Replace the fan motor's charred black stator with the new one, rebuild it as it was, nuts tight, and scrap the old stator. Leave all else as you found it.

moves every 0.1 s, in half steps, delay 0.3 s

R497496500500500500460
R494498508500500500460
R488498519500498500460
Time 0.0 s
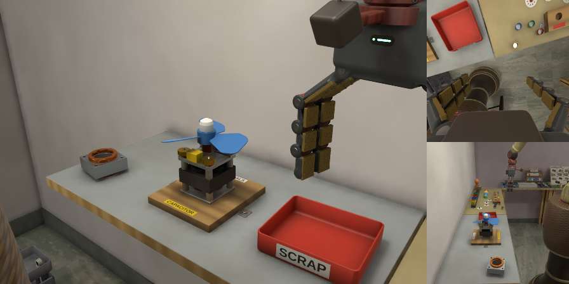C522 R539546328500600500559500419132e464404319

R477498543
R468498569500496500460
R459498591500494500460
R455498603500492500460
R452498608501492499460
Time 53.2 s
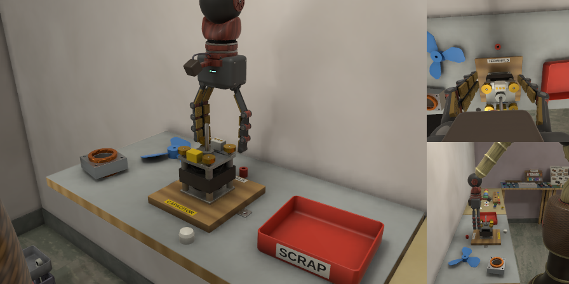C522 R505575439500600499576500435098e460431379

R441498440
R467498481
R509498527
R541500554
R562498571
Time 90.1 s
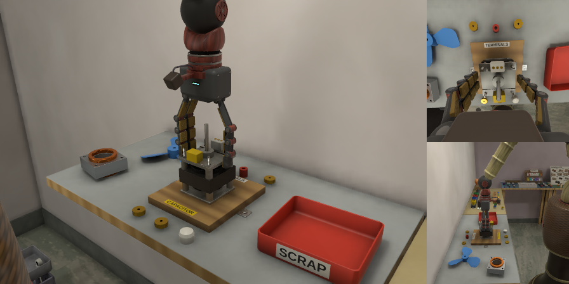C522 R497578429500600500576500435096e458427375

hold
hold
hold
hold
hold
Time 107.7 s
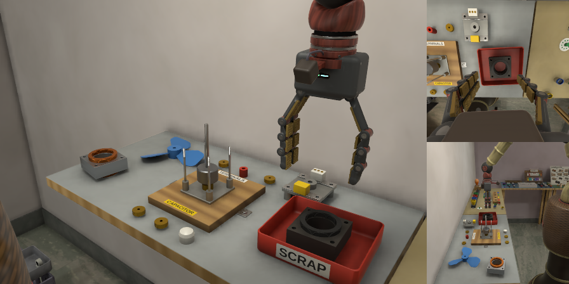C522 R543563388501600501580500440096e476421350

R399496564501506501500
R399508564501506501500
R401514563500506503500
R402514565
R401514563501504501500
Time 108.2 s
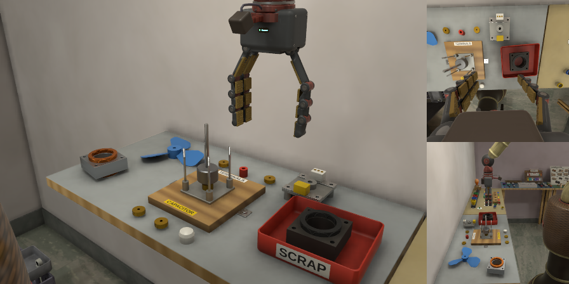C522 R522552403501600500577499436099e461412353

R399514562501506501500
R401514563501506501500
R401514563501506501500
R401516563501506501500
R401514563501506501500
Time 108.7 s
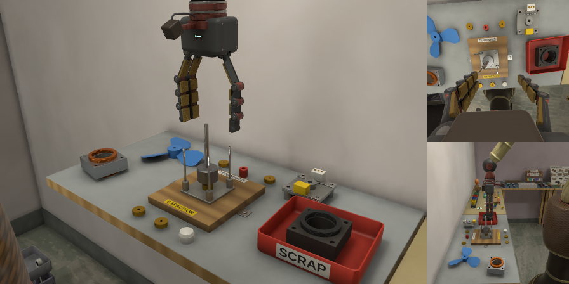C522 R497556419501600500574499433099e450412362

R401514563503504503500
R401514563503504503500
R401516563501506501500
R402516565501506501500
R402520565501506501500
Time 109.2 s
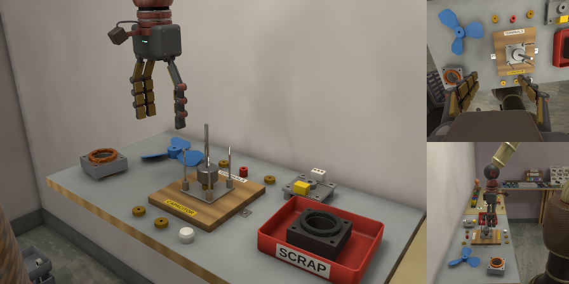C522 R472560436501600499571499429099e440414372

R405528562501506501500
R409544558
R418558553503504500500
R436572539
R456578526503502503500
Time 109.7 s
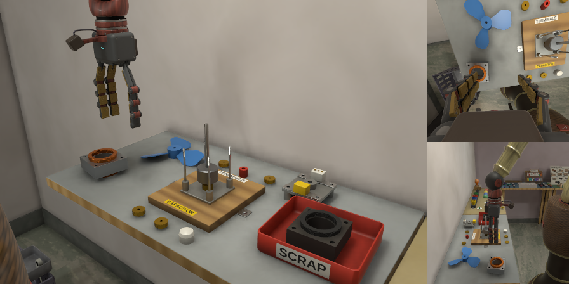C522 R448565452501600499567499426099e429419383

R478566512503502503500
R493544504
R499518499
hold
hold
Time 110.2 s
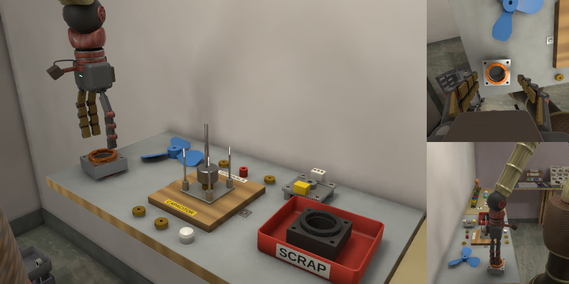C522 R433583462500600499565499424099e423432395

hold
hold
hold
hold
R502496496
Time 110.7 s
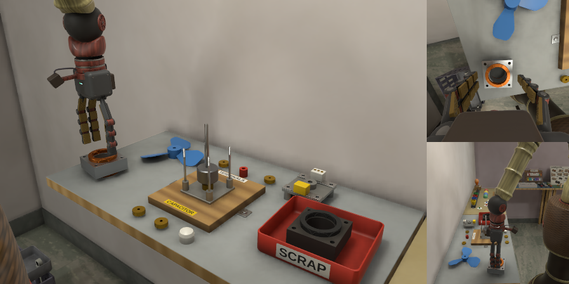C522 R433585462500600500565500424098e423434396

hold
hold
R500496497
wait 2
R499510499
R499524499
R497540497
R499542499
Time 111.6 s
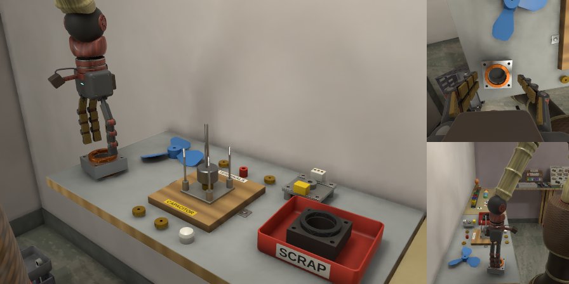C522 R433585462500600500565500424099e424434396

R497538497
R499526499
R499512496
hold
hold
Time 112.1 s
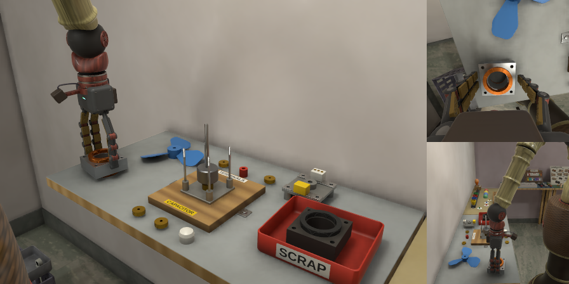C522 R433595462500600500565500424099e424441400

R500496497500500500471
hold
hold
hold
hold
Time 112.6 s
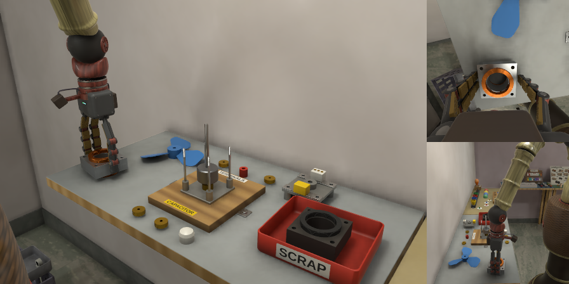C522 R433597462500600500565500424098e424442401

hold
R500496497
hold
hold
hold
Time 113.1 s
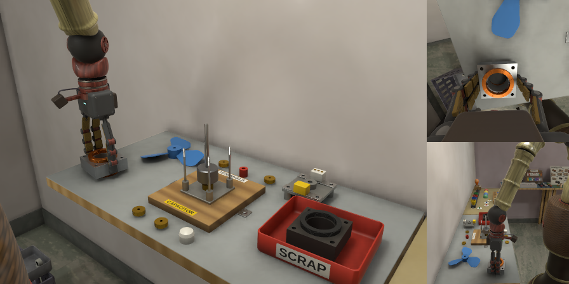C522 R433597462500600500565500424084e424442401

R500484497
R502466496
R507434496
R519402494
R541388479501498499500
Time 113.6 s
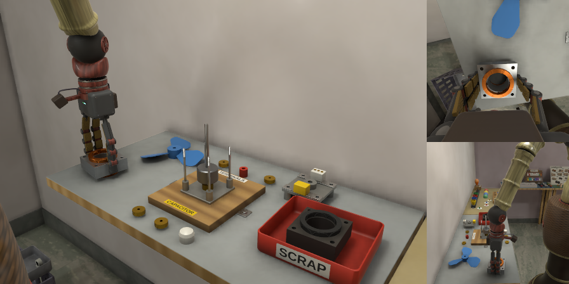C522 R433597462500600500565500424083e424442401

R564396464500494500500
R583414455500494500500
R592430452499494501500
R594436452499494499500
R594434452499492499500
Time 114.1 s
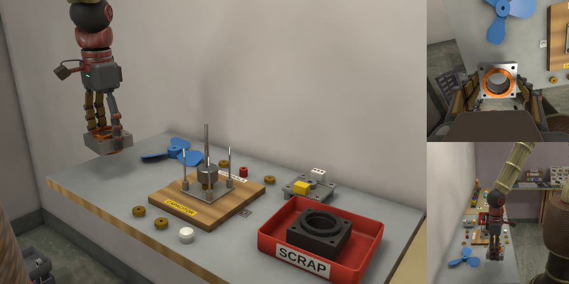C522 R440578458500600501566500425083e427428391

R593432451501492499500
R593432448500492500500
R595434449499494499500
R596434451499494499500
R596436451500494497500
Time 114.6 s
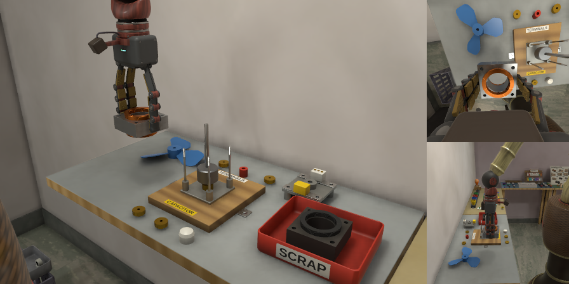C522 R463564446499600500571501429083e437418378

R594438452501492499500
R584456456
R570484464499494499500
R546528477499496499500
R525562486
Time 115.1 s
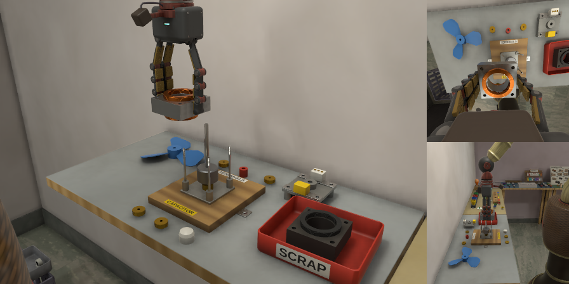C522 R487551434500600501575501434083e445411367

R507576493
R503564497
R499540499
R499520496
R500502497
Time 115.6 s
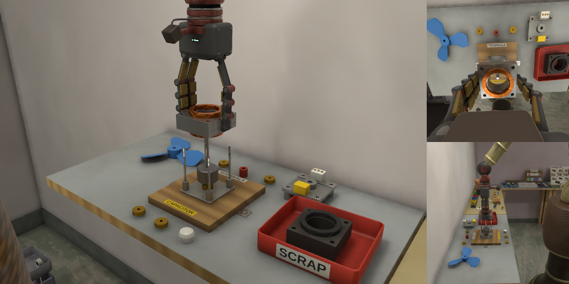C522 R497561428499600500577500436083e453417369

hold
hold
hold
hold
hold
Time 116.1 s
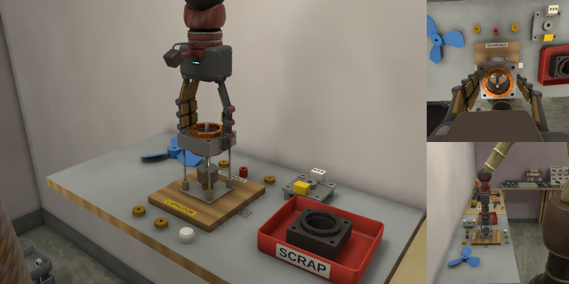C522 R498568428500600500577500436083e455421371

hold
R497492497
R497494497
R499498496
R500496497
R500496497
R501496499
hold
